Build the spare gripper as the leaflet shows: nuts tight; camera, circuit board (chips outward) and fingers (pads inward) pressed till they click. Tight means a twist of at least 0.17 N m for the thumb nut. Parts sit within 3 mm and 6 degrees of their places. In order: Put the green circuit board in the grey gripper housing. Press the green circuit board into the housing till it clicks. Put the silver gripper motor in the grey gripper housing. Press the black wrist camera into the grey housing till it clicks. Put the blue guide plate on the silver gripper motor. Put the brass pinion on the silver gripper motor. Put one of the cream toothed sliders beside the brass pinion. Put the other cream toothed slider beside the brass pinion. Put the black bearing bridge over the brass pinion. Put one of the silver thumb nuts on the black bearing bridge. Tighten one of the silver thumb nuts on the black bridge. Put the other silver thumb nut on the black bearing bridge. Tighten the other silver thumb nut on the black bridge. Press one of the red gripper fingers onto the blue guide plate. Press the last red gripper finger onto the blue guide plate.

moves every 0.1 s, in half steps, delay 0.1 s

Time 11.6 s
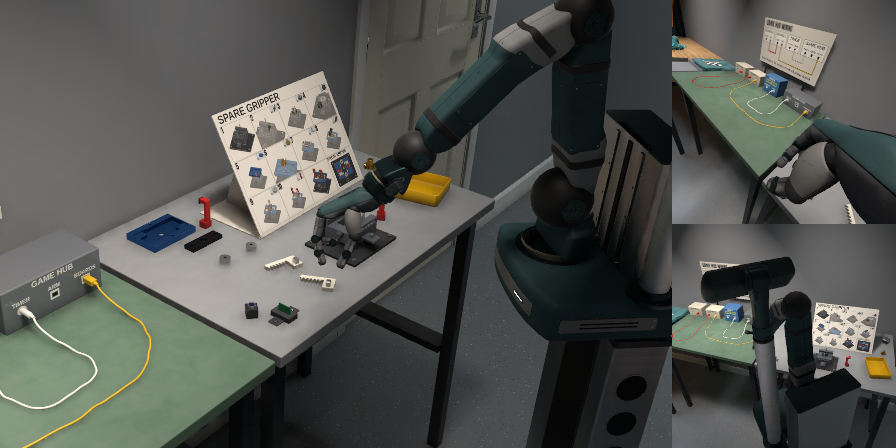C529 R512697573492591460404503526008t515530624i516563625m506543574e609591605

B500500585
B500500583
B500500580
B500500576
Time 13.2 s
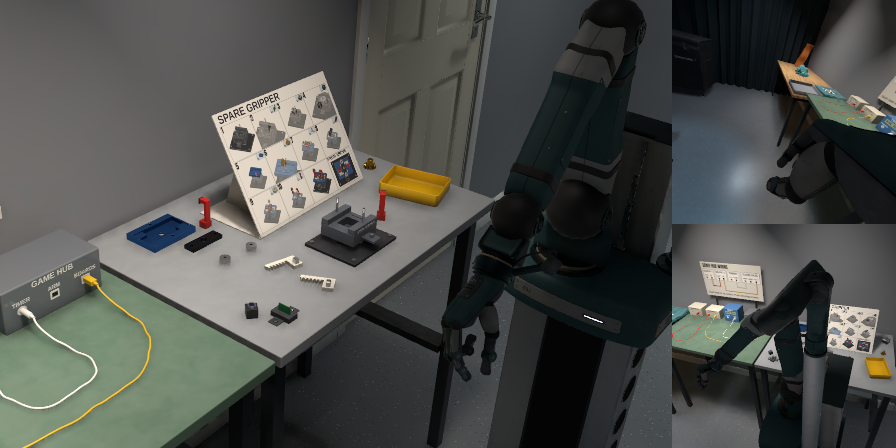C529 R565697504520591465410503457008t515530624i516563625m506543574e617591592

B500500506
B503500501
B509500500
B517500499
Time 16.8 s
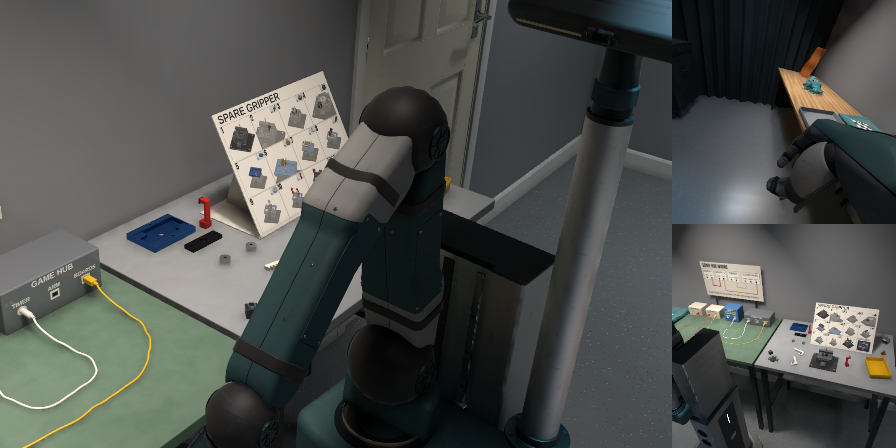C529 R469697388519591464409503459008t515530624i516563625m506543574e524591474

B523499444
B526498437
R498500500 B530498430
B532498425
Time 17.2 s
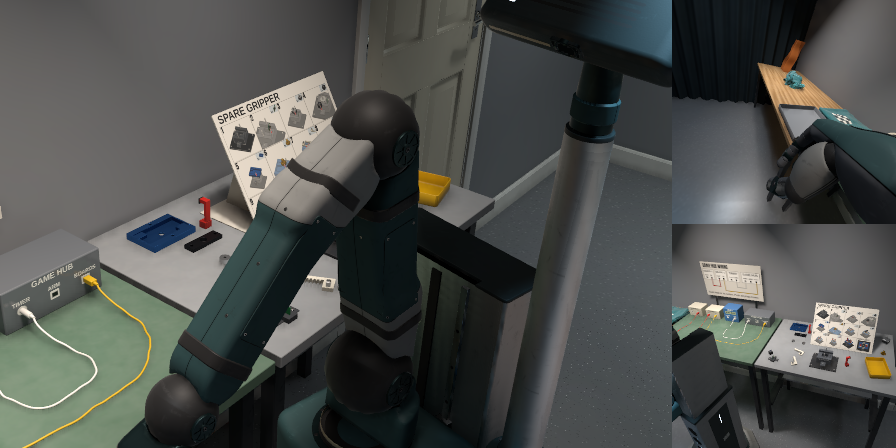C529 R447697393513592462403503474008t515530624i516563625m506543574e515591470

B533498421
R500500502 B534497417
B535497416
B535497418
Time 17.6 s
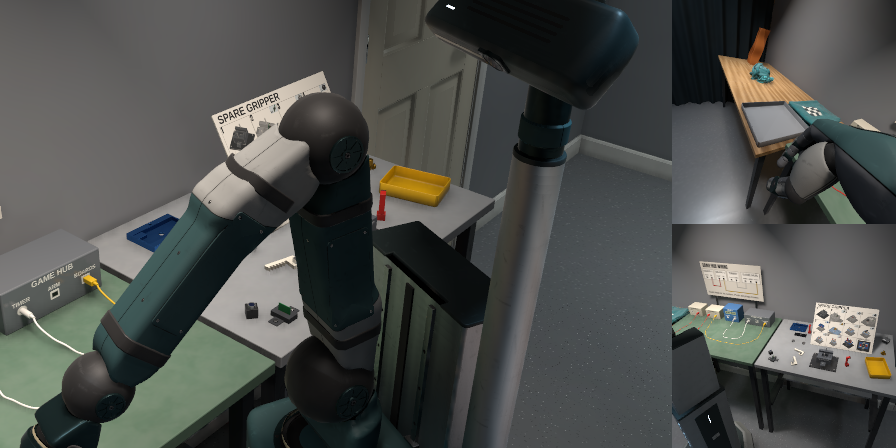C529 R417697407504592460400503497008t515530624i516563625m506543574e501591466

B535497419
B533497422
B531498426
B529498431
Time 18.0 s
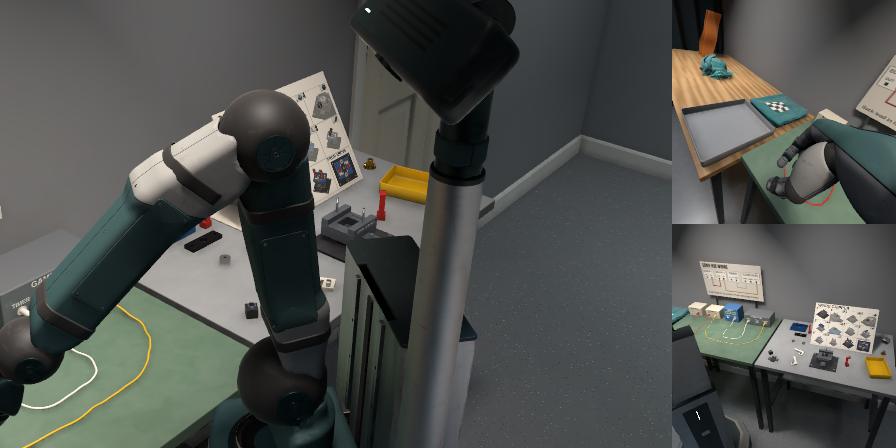C529 R390697429494592460402503521008t515530624i516563625m506543574e485591466

B527498437
B524498444
B520499454
R502498500 B516499463
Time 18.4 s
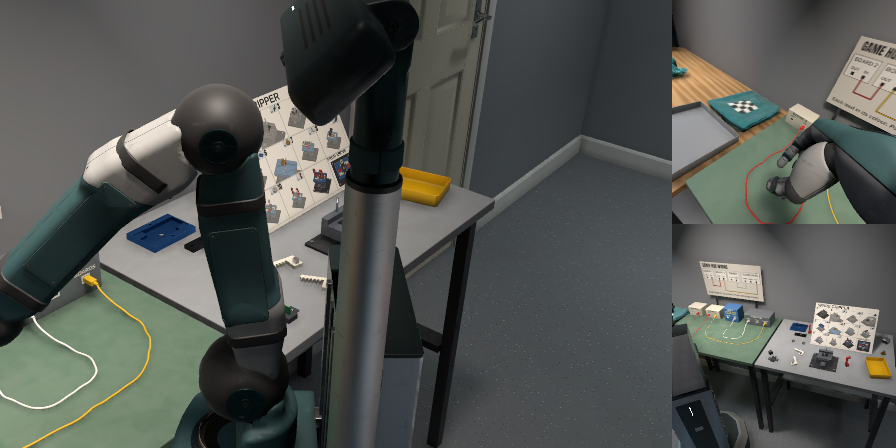C529 R373698450487592462408503539008t515530624i516563625m506543574e473591469

R502498498 B512499472
B507499481
hold
R502500498
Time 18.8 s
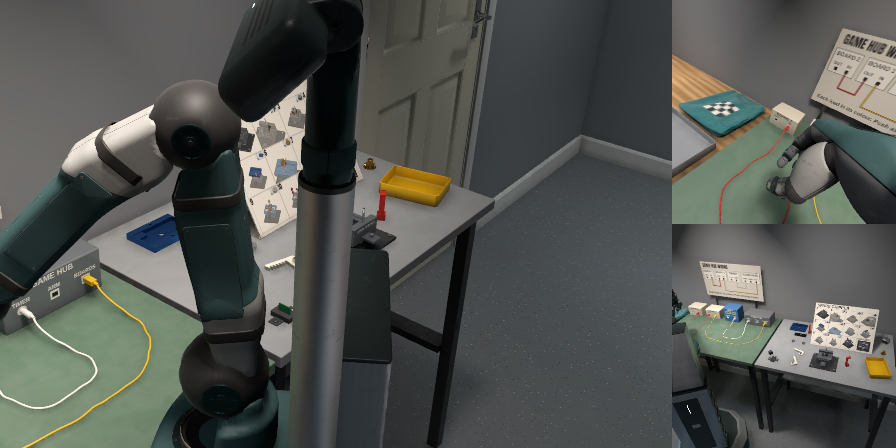C529 R366697460484592463411503546008t515530624i516563625m506543574e468591470

hold
hold
hold
hold
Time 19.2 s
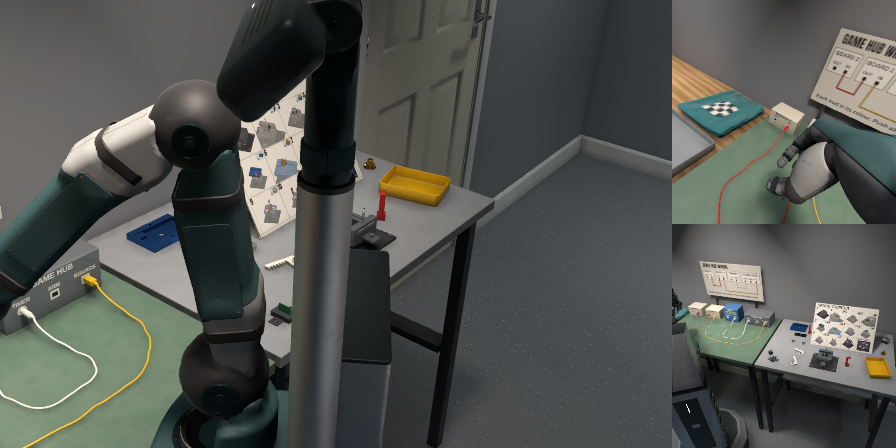C529 R366697460483591463412503547008t515530624i516563625m506543574e468591470

R508482515500504500500 B500500500
R517466535500510500500
R533470564500518500500
R543486588500526500500
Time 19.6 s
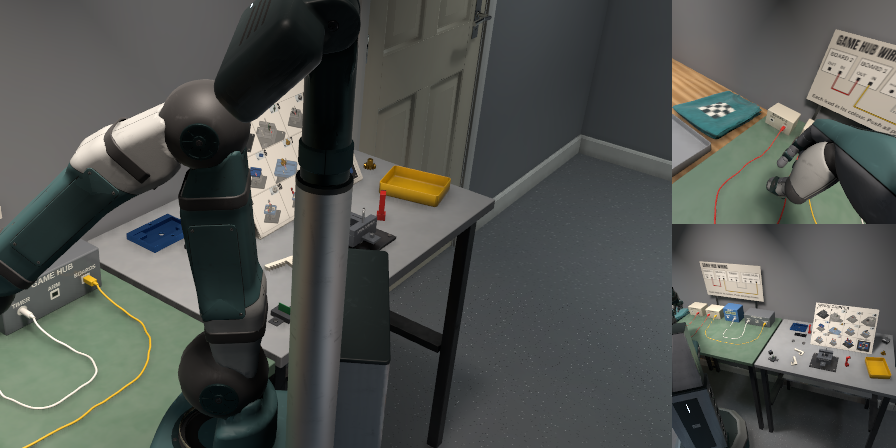C529 R368694463482591464413503549008t515530624i516563625m506543574e472591471

R547498602500530500500
R547500604500532498500
R547500602499532494500
R545500602498532490500
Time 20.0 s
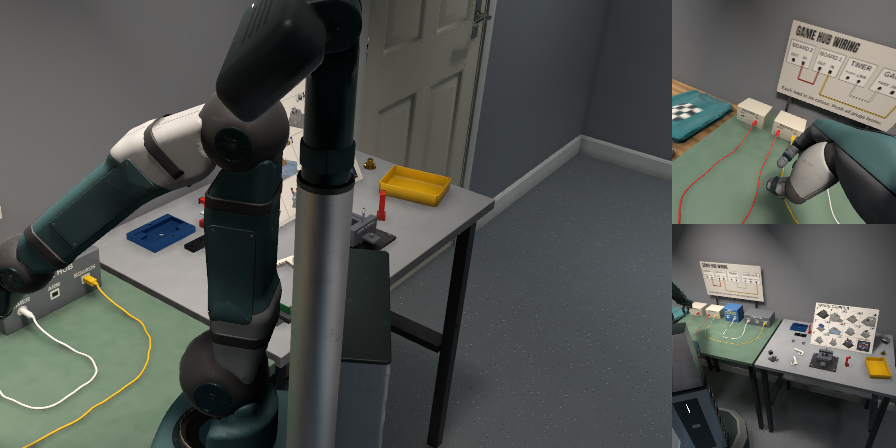C529 R376692482475591467425503566008t515530624i516563625m506543574e482591469

R547502604499532492500
R550502609501534496500
R554500611500536498500
R554500611500536500500
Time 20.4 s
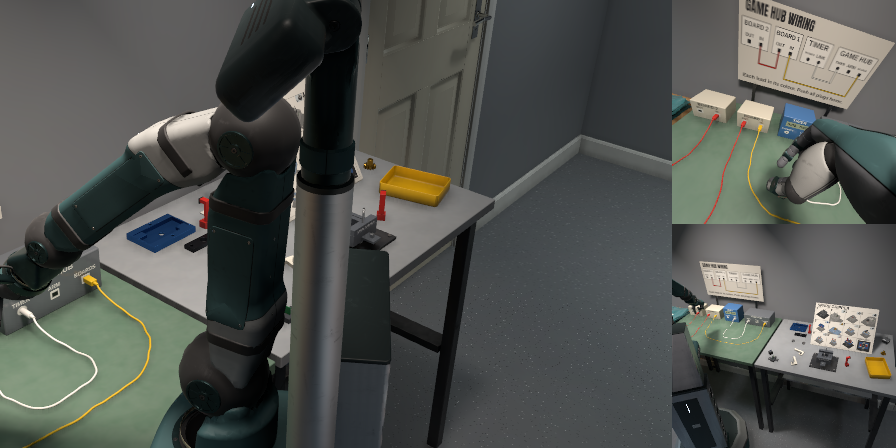C529 R385693502472592471442508581008t515530624i516563625m506543574e485592466

R554500611502536500500
R554502611502534500500
R554502607504532503500
R553502603507532505500
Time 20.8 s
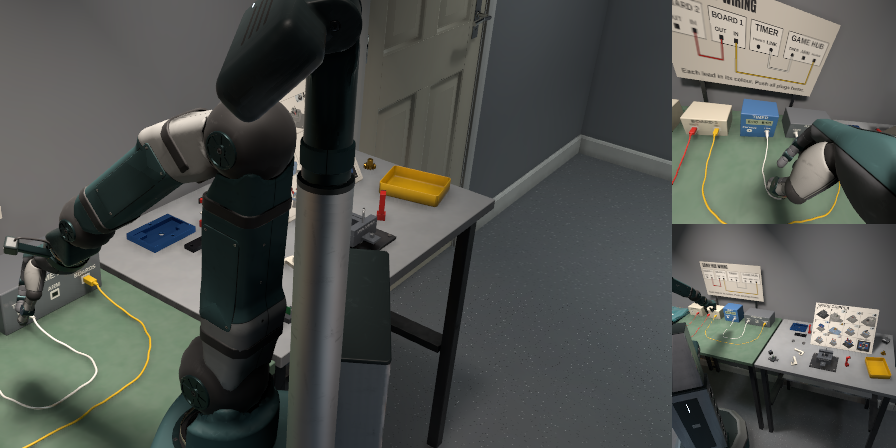C529 R395692523465591479464508593008t515530624i516563625m506543574e483591465

R553500603507530505500
R555500606507530505500
R559502606506530503500
R563504605504530501500
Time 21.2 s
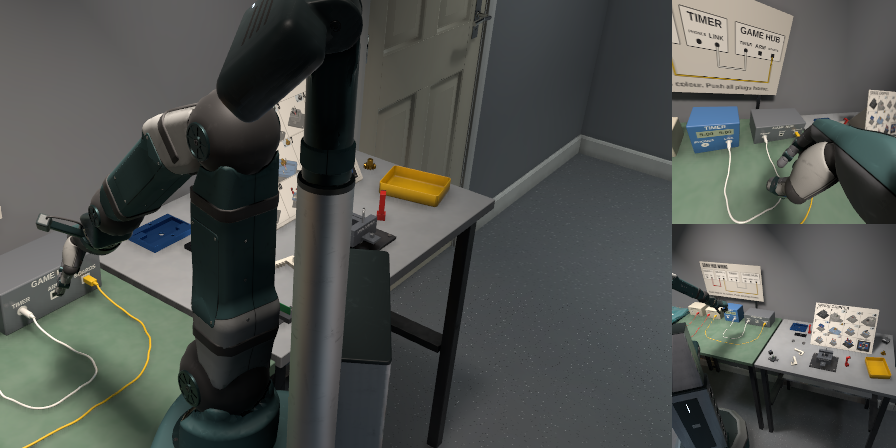C529 R404692544458590490484504599008t515530624i516563625m506543574e478591467

R575510592502530500500
R587516582502530500500
R599520570502530500500
R604522562502530500500
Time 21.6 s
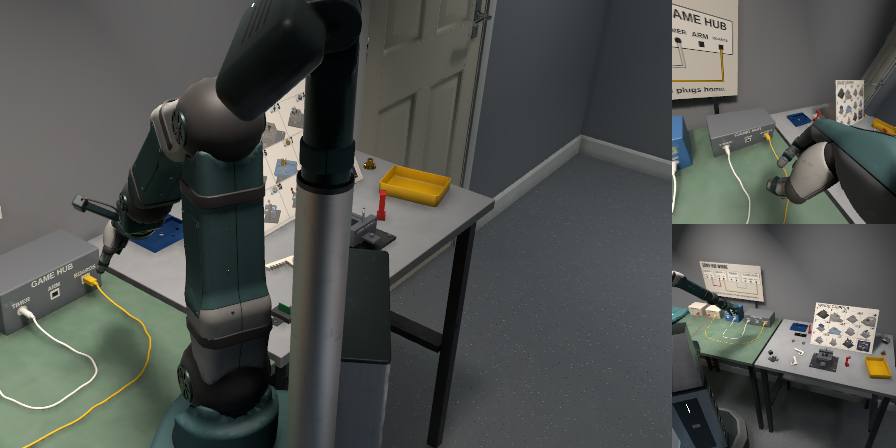C529 R417694562456590500505503600008t515530624i516563625m506543574e474591474

R606524559502530500500
R606526559500530498500
R604524559500530498500
R604524559502528500500
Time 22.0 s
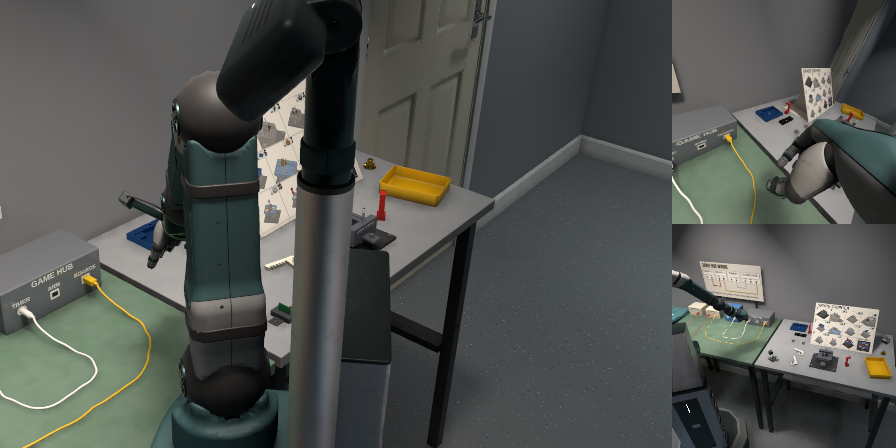C529 R437699575457590509526503597008t515530624i516563625m506543574e473592480

R607524557502528500500
R607524557502528498500
R605524555500526498500
R605526555500524498500
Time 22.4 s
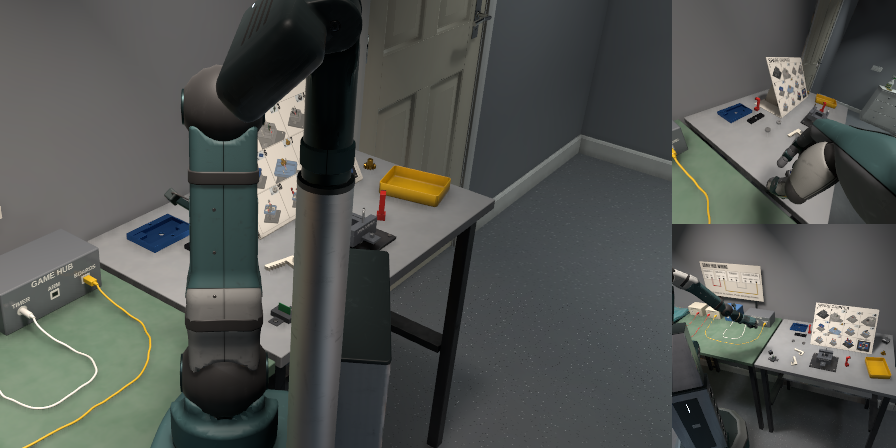C529 R457703587459589518544502590008t515530624i516563625m506543574e474593490

R605526555502524500500
R605526555502524500500
R605526555502522500500
R601534552502520498500
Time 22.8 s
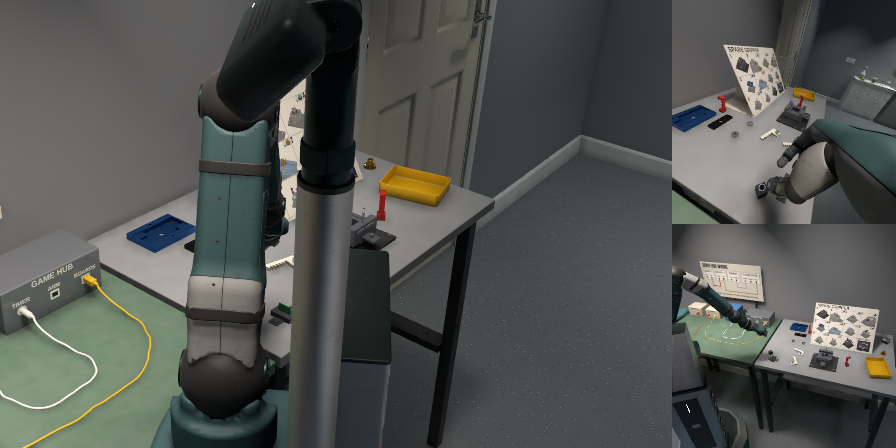C529 R477709598462589525559503581008t515530624i516563625m506543574e478597501

R583558541500516498500
R560582529500510498500
R534594515
R516594504
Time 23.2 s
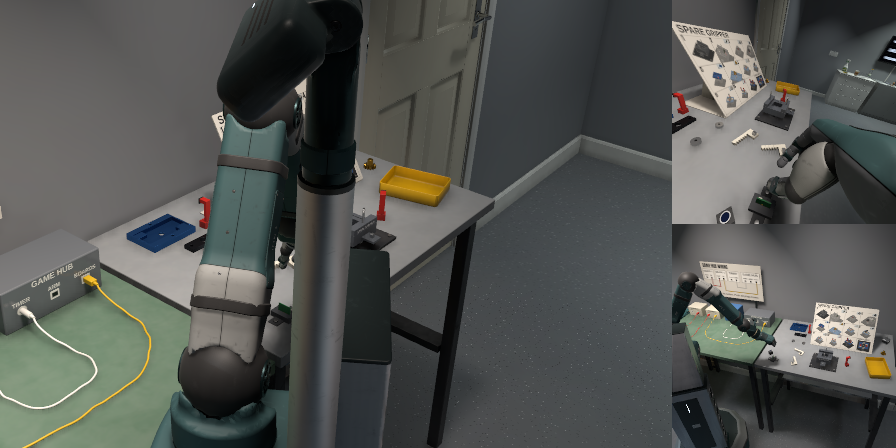C529 R492720607465589529567502574008t515530624i516563625m506543574e484604515

R506580499502502500500
R502562498
R502536498
hold
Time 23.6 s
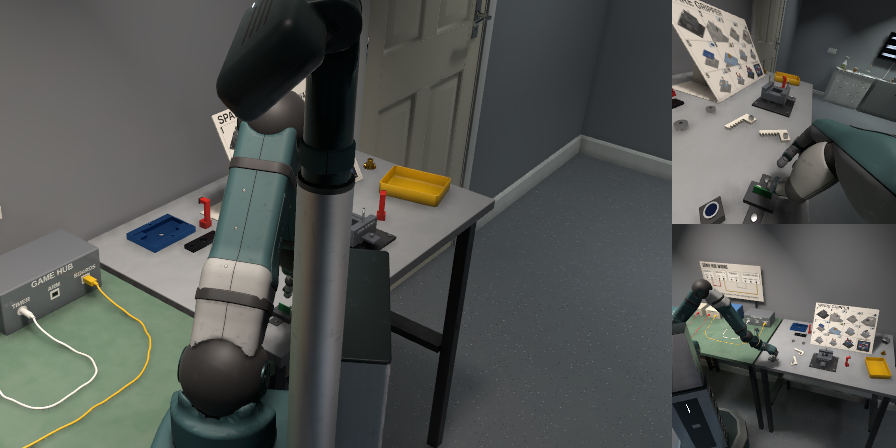C529 R494736608466589530568502573008t515530624i516563625m506543574e487613527

hold
hold
hold
R486512496496494497500
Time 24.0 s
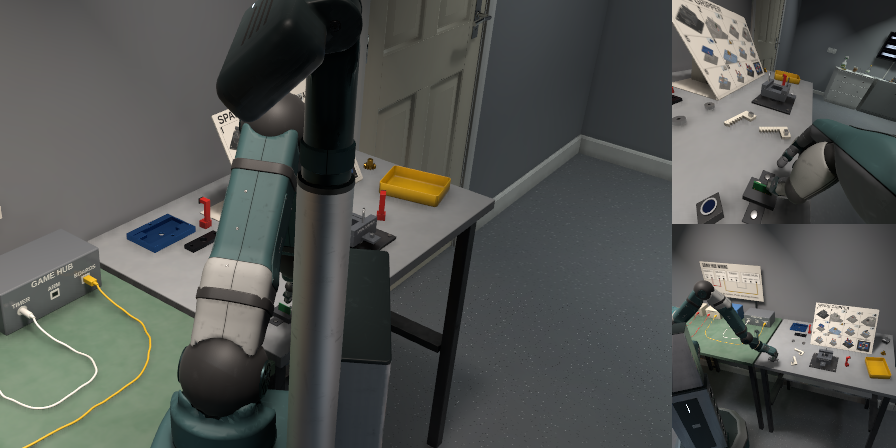C529 R494738608466589530568502573008t515530624i516563625m506543574e487614528

R477524492495490495500
R478532497496492497500
R485532504
R491522505
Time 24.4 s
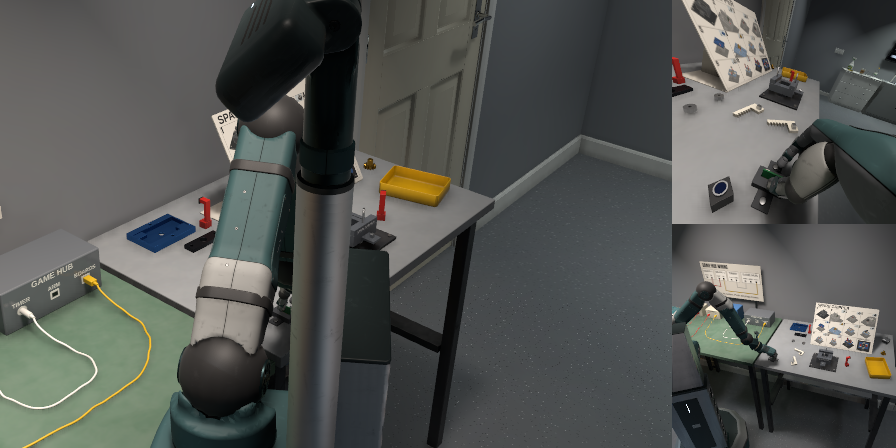C529 R491743607466590526564502576008t515530624i516563625m506543574e486616530

hold
hold
Rt500506500i500495500
hold
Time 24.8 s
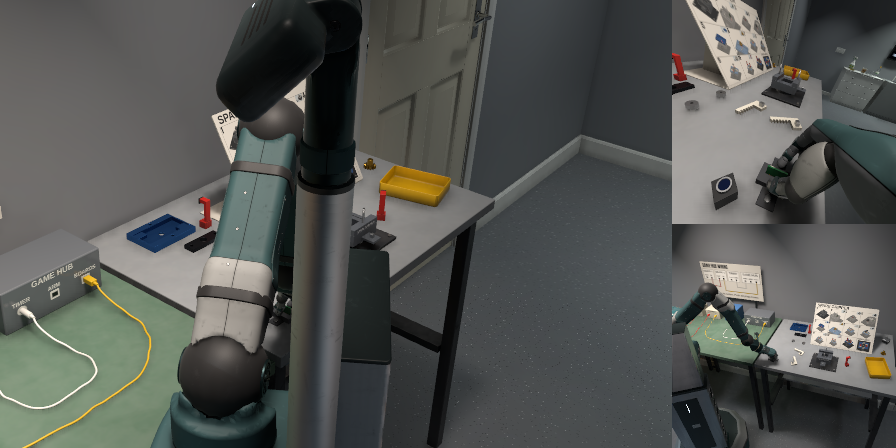C529 R490745608466590526564502577008t515530624i516563625m506543574e486618532

Rt500506500i500495500
Rt500505500i500495500
Rt500505500i501495500
Rt500505500i501495500
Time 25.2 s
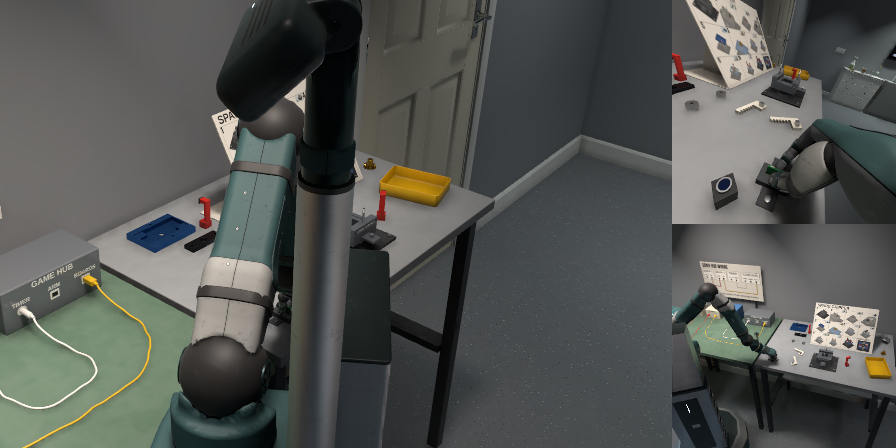C529 R490745608466590526564502577000t515537625i516557626m506543574e486618532

Rt500505500i501494500
Rt500503498i500496498m500500499
R500498500t501507497i501492497m500500497
R500486500t501508496
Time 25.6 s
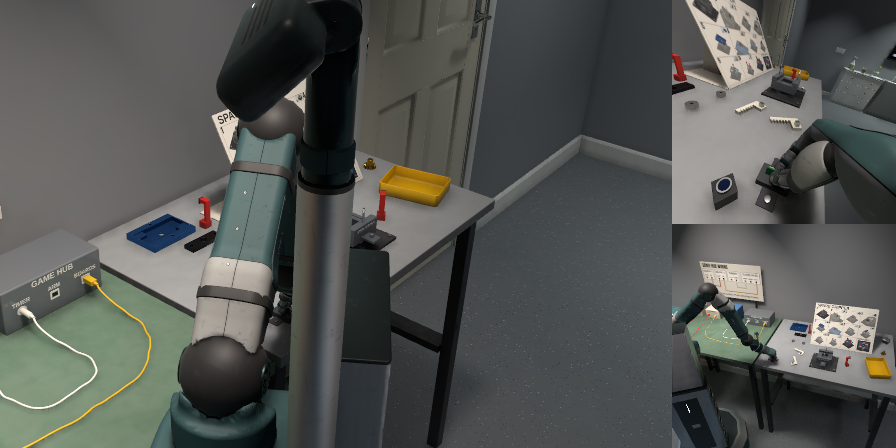C529 R490745608466590526564502577000t515539625i516555626m506543574e486618532

R500472500t501509497i501492497m500500497
R500464498m500500497
R500466500m500500497
R500478500
